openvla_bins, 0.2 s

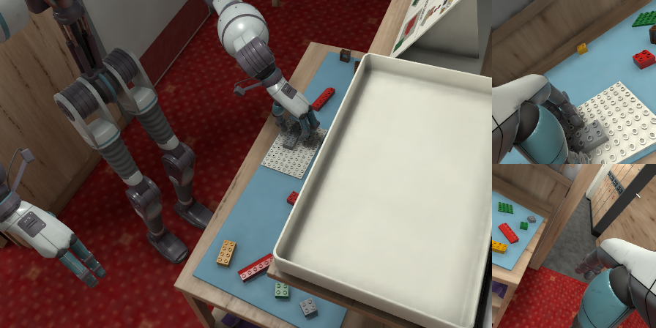R -360 193 968, 13 58 80, 78 44 -44, 119, tips 21 -14 152, 30 130 154, 6 130 155. L 140 -99 1352, 12 60 79, -87 -32 38, 43, tips 22 -26 153, 33 -90 155, 9 -90 155. Base. Camera 1096, -12 -58 -80

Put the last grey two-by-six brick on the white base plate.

128 128 128 128 128 128 255 128 128 128 128 128 128 128 128 128 134 120 120 128 127 128 93 128 128 128 128 128 128 128 128 128 128 128 128
